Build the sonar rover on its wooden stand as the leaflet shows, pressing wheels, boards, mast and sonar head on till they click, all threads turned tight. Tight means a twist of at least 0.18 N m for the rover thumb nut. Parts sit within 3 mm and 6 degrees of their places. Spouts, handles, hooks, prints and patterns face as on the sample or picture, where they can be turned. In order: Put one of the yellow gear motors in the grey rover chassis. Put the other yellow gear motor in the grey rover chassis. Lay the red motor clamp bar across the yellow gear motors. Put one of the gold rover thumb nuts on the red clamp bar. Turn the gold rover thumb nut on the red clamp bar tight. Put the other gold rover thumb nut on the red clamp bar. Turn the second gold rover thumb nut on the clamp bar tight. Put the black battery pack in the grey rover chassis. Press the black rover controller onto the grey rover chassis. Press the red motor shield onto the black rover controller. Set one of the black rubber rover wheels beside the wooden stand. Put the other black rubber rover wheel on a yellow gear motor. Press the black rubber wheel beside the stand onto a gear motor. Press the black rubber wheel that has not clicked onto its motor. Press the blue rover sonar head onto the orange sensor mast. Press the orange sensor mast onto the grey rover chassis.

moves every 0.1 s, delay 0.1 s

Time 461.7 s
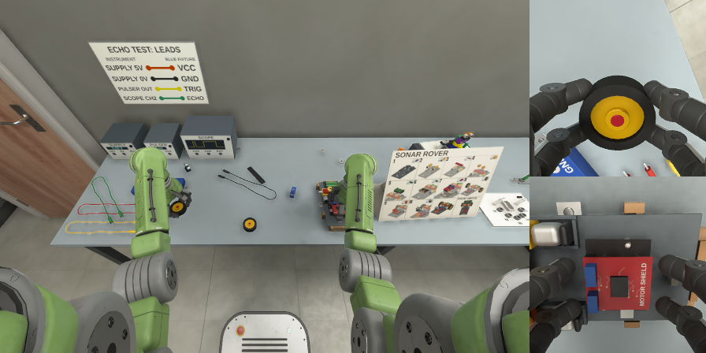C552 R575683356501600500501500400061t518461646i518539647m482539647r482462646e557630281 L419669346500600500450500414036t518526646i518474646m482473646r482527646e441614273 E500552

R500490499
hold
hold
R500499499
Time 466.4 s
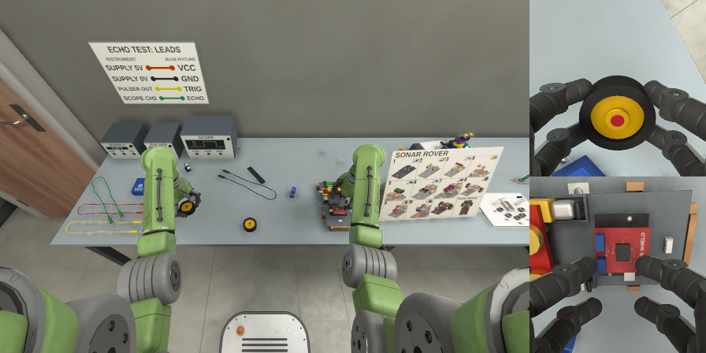C552 R568672357487599503498503400039t518472647i518527647m482526646r482474647e559625281 L433670347504600498436501423036t518526646i518474646m482473646r482527646e445613273 E500552

R454491493504506523500t500483500i500518500m500519500r500481500 L555505503499528491500
R450495492503506526500m500513500 L556504503500530489500
R450496492503506529500 L556504503501531489500
R450497492503506532500 L555504503502532488500
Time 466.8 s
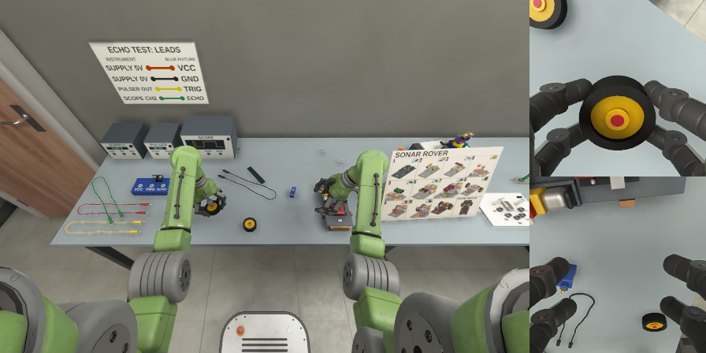C552 R551669355459591509489505401071t518456647i518543647m482543647r482456647e557626276 L453672349514599494414509450036t518526646i518474646m482473646r482527646e448614275 E500552

R450499491502506534500 L556505503503532487500
R450499491502506533500 L556505503504530488500
R449499491501506532500 L556504503504528488500
R451498492501504529500 L553504503504524489500
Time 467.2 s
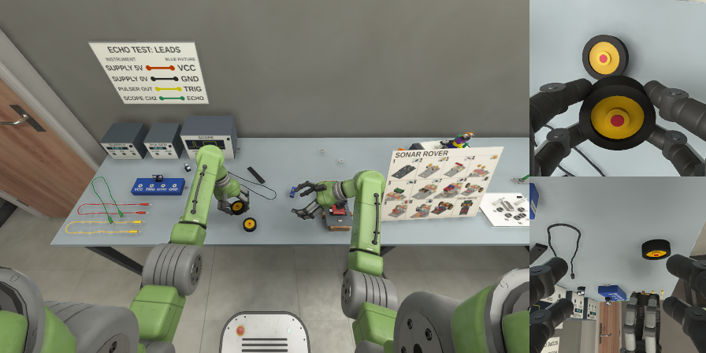C552 R526667351422560517479500402073t518455647i518544647m482545647r482455647e555632266 L479674350527595488404527498036t518526646i518474646m482473646r482527646e454615281 E500552

R454499493501503525500 L549504503504520491500
R463499494501502518500 L539503502504513493500
R474499495500502511500 L527501501503508495500
R486499497500501505500 L513500500
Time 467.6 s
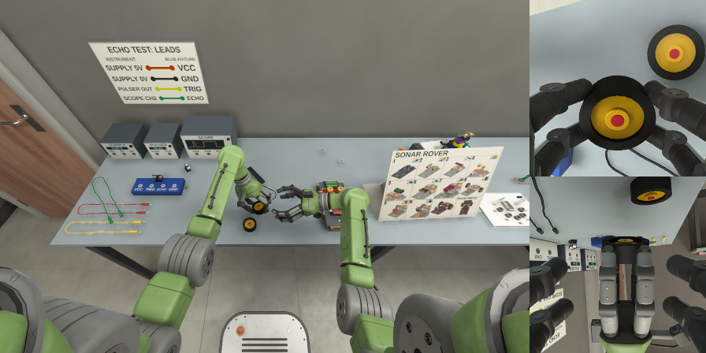C552 R511666349410538520476494403073t518455647i518544647m482545647r482455647e552635261 L496675351534593486409536519036t518526646i518474646m482473646r482527646e459616284 E500552

hold
hold
hold
hold
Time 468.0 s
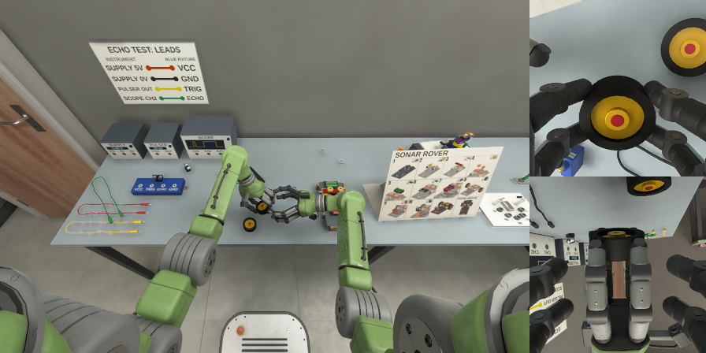C552 R510666349409537520476494403073t518455647i518544647m482545647r482455647e552635261 L497676352534593486409537520036t518526646i518474646m482473646r482527646e459616285 E500552

hold
L499499499
hold
L499499499
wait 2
R494501500
R488503502
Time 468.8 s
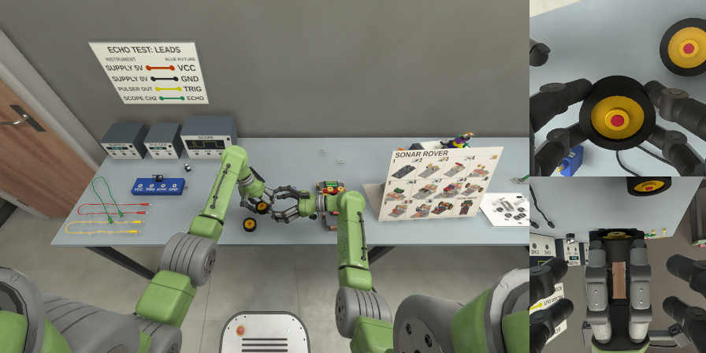C552 R509666349409537520476494403073t518455647i518544647m482545647r482455647e552635261 L497676352534593486409537520036t518526646i518474646m482473646r482527646e459616285 E500552

R483505503
R481506503501500500500
R480507503
R481507503
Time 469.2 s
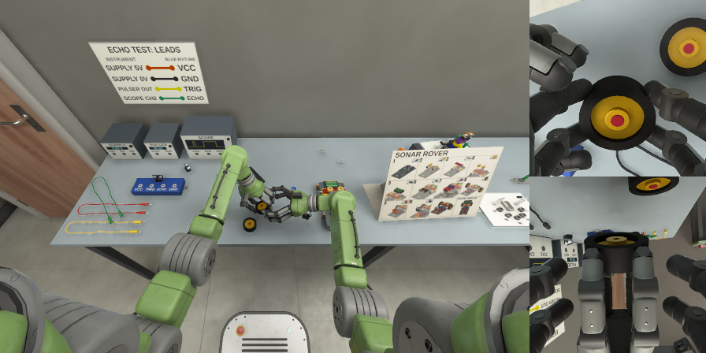C552 R502669351409536520476495403073t518455647i518544647m482545647r482455647e551636262 L497676352534593486409537520036t518526646i518474646m482473646r482527646e459616285 E500552

R486506502
R490503502
R494501500
hold
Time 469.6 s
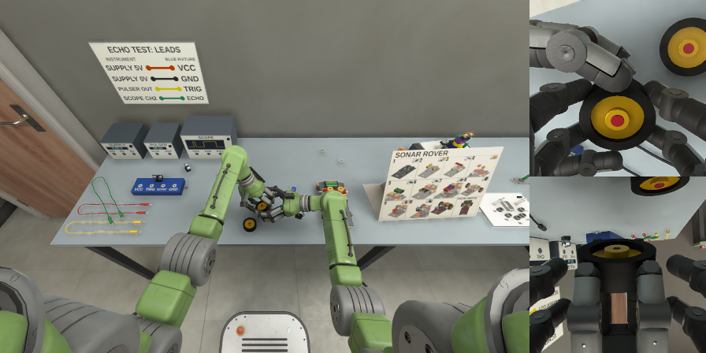C552 R497671352409536520476495403073t518455647i518544647m482545647r482455647e550637263 L497676352534593486409537520036t518526646i518474646m482473646r482527646e459616285 E500552

hold
hold
Rt500510500i500489500
hold
R500500499i500490500
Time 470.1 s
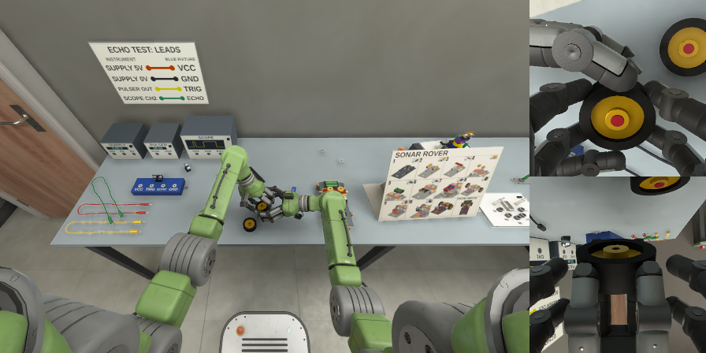C552 R497671352409536520476495403063t518460647i518540647m482545647r482455647e550637263 L497676352534593486409537520036t518526646i518474646m482473646r482527646e459616285 E500552

Rt500503500i500491500
Ri500491500
Ri500491500
Rt500501500i500491500
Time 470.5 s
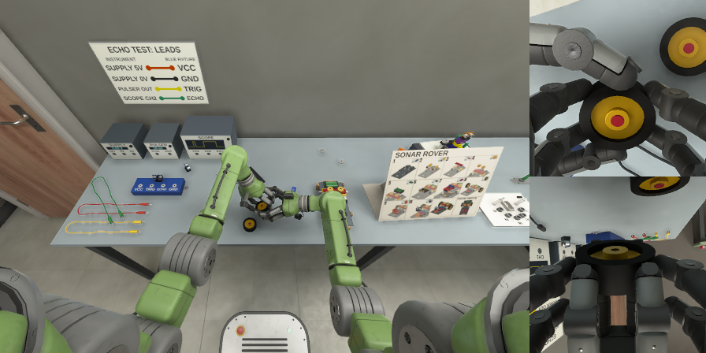C552 R497671352409536520476494403051t518464647i518531648m482545647r482455647e550637263 L497676352534593486409537520036t518526646i518474646m482473646r482527646e459616285 E500552

Rt500502499i500491499
Rt500504499
hold
Rt500505499
Rt500506499
Lt500490497i500515496m500515496r500485496
Lt500497499i500505499m500505499r500495499
Lt500501500i500499500m500499500r500501500
Lt500501500i500499500m500499500r500501500
Lt500501500i500498500m500498500r500501500
Lt500502500i500498500m500498500r500502500
Lt500506500i500494500m500495500r500505500
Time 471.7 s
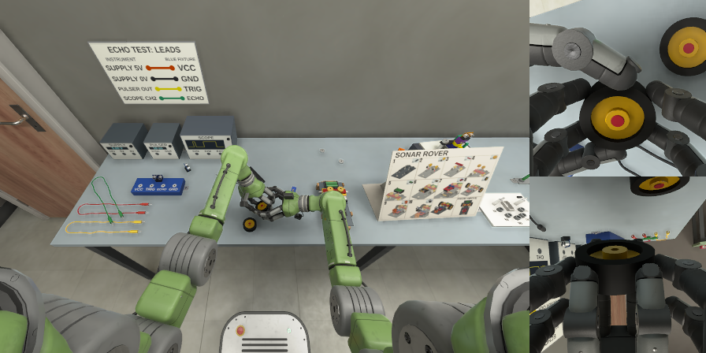C552 R497671352409536520476494403050t518466646i518532648m482545647r482455647e550637263 L497675352534593486409537520041t518528646i518471647m482470646r482530646e459616285 E500552

Lt500508500i500492500m500491500r500509500
Rt500500501 Lm500494500r500507500
Lm500497500r500503500
L499498499
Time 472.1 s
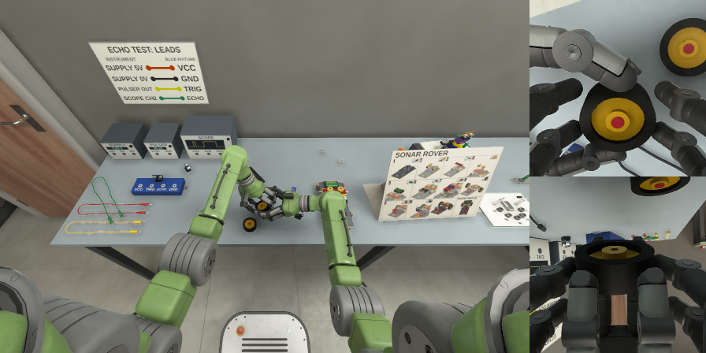C552 R497671352409536520476495403051t518464647i518530648m482545647r482455647e550637263 L497676352534593486409537520056t518536646i518464647m482463646r482537646e459616285 E500552

Rt500505499 L497493500
Rt500508498 L495487501
Rt500511497 L492479502e498494504
L490473503
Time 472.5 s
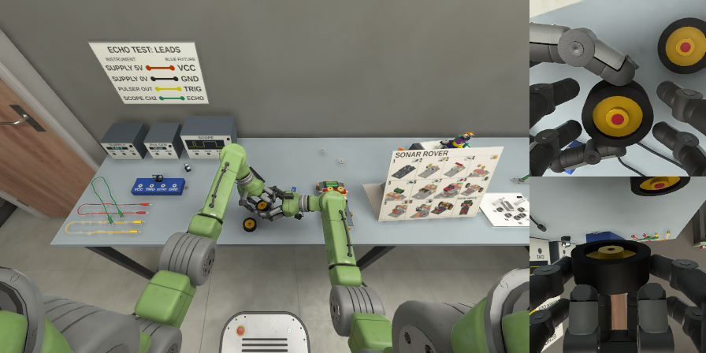C552 R497671352409536520476495403050t518464647i518530648m482545647r482455647e550637263 L496672352534593486409537520057t518536646i518463646m482463646r482537646e459614285 E500552

L489470504
L490472503
L492478502
L495485501
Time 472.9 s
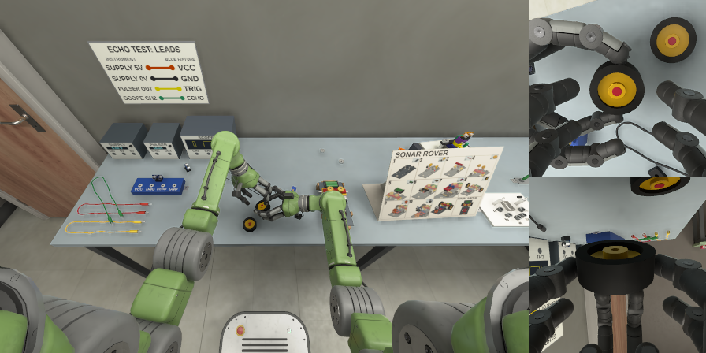C552 R497671352409536520476495403050t518466646i518532648m482545647r482455647e550637263 L492661354534593486409537520057t518536646i518463646m482463646r482537646e457609286 E500552

L497492500
hold
hold
hold
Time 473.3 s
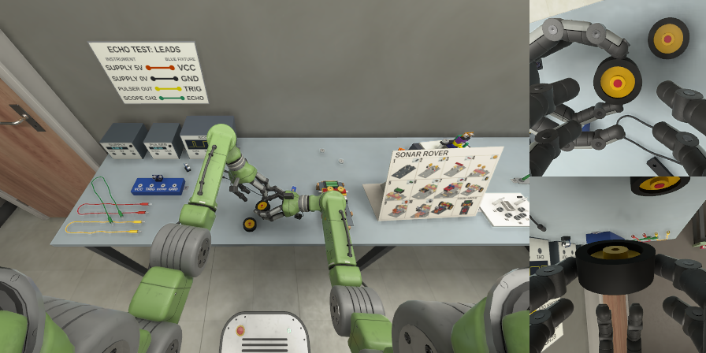C552 R497671352409536520476495403050t518466646i518532648m482545647r482455647e550637263 L491658354534593486409537520057t518536646i518463646m482463646r482537646e457608287 E500552

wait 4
L491498499
L480496499
L467494499
L460492499
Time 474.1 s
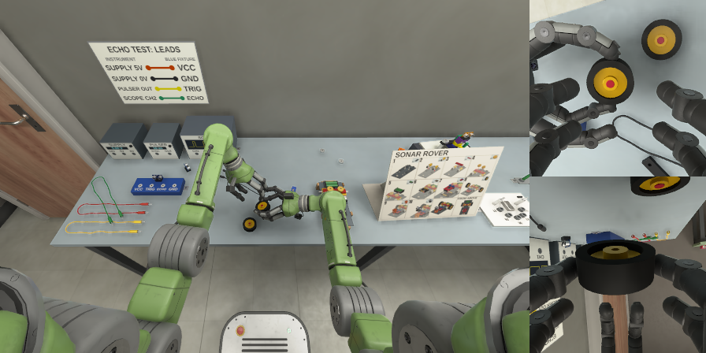C552 R497671352409536520476495403050t518466646i518532648m482545647r482455647e550637263 L485657354534593486409537520057t518536646i518463646m482463646r482537646e454607286 E500552

L464493499
L474495499
L487497499
hold
